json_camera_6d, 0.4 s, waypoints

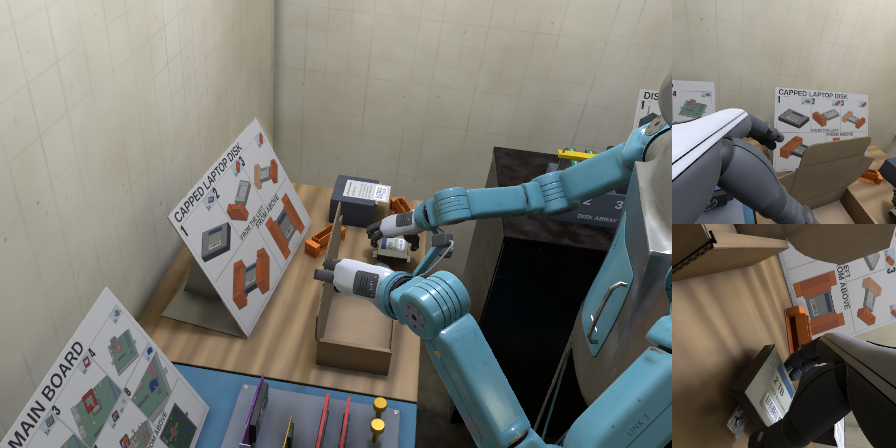R 137 48 1465, 1 44 90, -99 -14 8, 76, tips 15 1 125, 21 91 125, 4 92 125. L 42 80 987, 9 6 99, 98 17 -10, 96, tips 15 12 123, 21 -106 124, 4 -106 125. Base. Camera 939, 7 -80 -59
{"right": {"position": [0.137, 0.048, 1.465], "rotation": [-0.165, 0.887, -0.431, -0.986, -0.145, 0.080], "gripper": 0.076, "thumb": [0.015, 0.001, 0.125], "index": [0.021, 0.091, 0.125], "middle": [0.004, 0.092, 0.125]}, "left": {"position": [0.042, 0.080, 0.987], "rotation": [0.175, -0.984, 0.043, 0.980, 0.170, -0.101], "gripper": 0.096, "thumb": [0.015, 0.012, 0.123], "index": [0.021, -0.106, 0.124], "middle": [0.004, -0.106, 0.125]}, "base": [0.000, 0.000, 0.000]}

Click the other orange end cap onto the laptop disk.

{"right": {"position": [0.136, 0.050, 1.467], "rotation": [-0.165, 0.886, -0.433, -0.986, -0.145, 0.078], "gripper": 0.065, "thumb": [0.015, 0.007, 0.125], "index": [0.021, 0.088, 0.125], "middle": [0.004, 0.084, 0.125]}, "left": {"position": [0.042, 0.080, 0.987], "rotation": [0.176, -0.984, 0.043, 0.980, 0.171, -0.101], "gripper": 0.096, "thumb": [0.015, 0.012, 0.123], "index": [0.021, -0.106, 0.124], "middle": [0.004, -0.106, 0.125]}, "base": [0.000, 0.000, 0.000]}
